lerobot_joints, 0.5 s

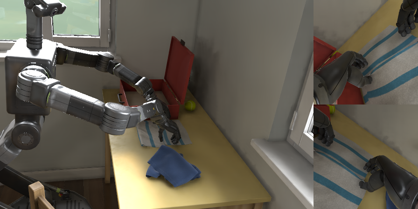R joints 82 30 -97 82 52 -50 68, 608 -93 27, -3 15 -99, 100 5 -3, 40, tips 15 19 124, 21 75 125, 4 75 125, -13 76 122, -28 77 110. L joints 78 25 -88 80 45 -62 61, 610 85 27, -4 0 -100, -100 7 4, 41, tips 14 -19 124, 21 -75 125, 4 -75 125, -13 -76 122, -28 -77 110. Torso joints 246. Base. Camera 225 -1330 818, 22 88 -43, 97 -21 8
{"right_j1.pos": 82.5, "right_j2.pos": 29.6, "right_j3.pos": -96.9, "right_j4.pos": 81.9, "right_j5.pos": 51.6, "right_j6.pos": -49.9, "right_j7.pos": 68.0, "right_grip.pos": 42, "right_thumb_x.pos": 14.5, "right_thumb_y.pos": 19.5, "right_thumb_z.pos": 124.3, "right_index_x.pos": 21.1, "right_index_y.pos": 74.8, "right_index_z.pos": 125.1, "right_middle_x.pos": 3.8, "right_middle_y.pos": 74.7, "right_middle_z.pos": 125.3, "right_ring_x.pos": -12.6, "right_ring_y.pos": 75.5, "right_ring_z.pos": 121.9, "right_little_x.pos": -28.0, "right_little_y.pos": 77.3, "right_little_z.pos": 109.6, "left_j1.pos": 77.7, "left_j2.pos": 24.9, "left_j3.pos": -88.3, "left_j4.pos": 79.5, "left_j5.pos": 45.2, "left_j6.pos": -61.8, "left_j7.pos": 61.2, "left_grip.pos": 43, "left_thumb_x.pos": 14.4, "left_thumb_y.pos": -19.0, "left_thumb_z.pos": 124.5, "left_index_x.pos": 21.3, "left_index_y.pos": -74.8, "left_index_z.pos": 125.2, "left_middle_x.pos": 3.9, "left_middle_y.pos": -74.9, "left_middle_z.pos": 125.2, "left_ring_x.pos": -12.8, "left_ring_y.pos": -75.5, "left_ring_z.pos": 122.0, "left_little_x.pos": -27.6, "left_little_y.pos": -77.4, "left_little_z.pos": 109.5, "t1.pos": 246.3, "forward.pos": 0.0, "left.pos": 0.0, "turn_left.pos": 0.0}

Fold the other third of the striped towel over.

{"right_j1.pos": 82.8, "right_j2.pos": 27.1, "right_j3.pos": -97.2, "right_j4.pos": 76.1, "right_j5.pos": 53.8, "right_j6.pos": -46.1, "right_j7.pos": 59.4, "right_grip.pos": 43, "right_thumb_x.pos": 14.6, "right_thumb_y.pos": 19.2, "right_thumb_z.pos": 124.4, "right_index_x.pos": 21.0, "right_index_y.pos": 74.7, "right_index_z.pos": 125.1, "right_middle_x.pos": 3.8, "right_middle_y.pos": 75.1, "right_middle_z.pos": 125.2, "right_ring_x.pos": -12.6, "right_ring_y.pos": 75.2, "right_ring_z.pos": 121.9, "right_little_x.pos": -27.9, "right_little_y.pos": 77.1, "right_little_z.pos": 109.6, "left_j1.pos": 77.5, "left_j2.pos": 23.5, "left_j3.pos": -87.9, "left_j4.pos": 75.1, "left_j5.pos": 44.6, "left_j6.pos": -57.8, "left_j7.pos": 58.0, "left_grip.pos": 43, "left_thumb_x.pos": 14.6, "left_thumb_y.pos": -19.5, "left_thumb_z.pos": 124.5, "left_index_x.pos": 21.3, "left_index_y.pos": -74.4, "left_index_z.pos": 125.2, "left_middle_x.pos": 4.0, "left_middle_y.pos": -74.8, "left_middle_z.pos": 125.1, "left_ring_x.pos": -12.8, "left_ring_y.pos": -75.2, "left_ring_z.pos": 122.0, "left_little_x.pos": -27.6, "left_little_y.pos": -77.7, "left_little_z.pos": 109.5, "t1.pos": 246.3, "forward.pos": 0.0, "left.pos": 0.0, "turn_left.pos": 0.0}
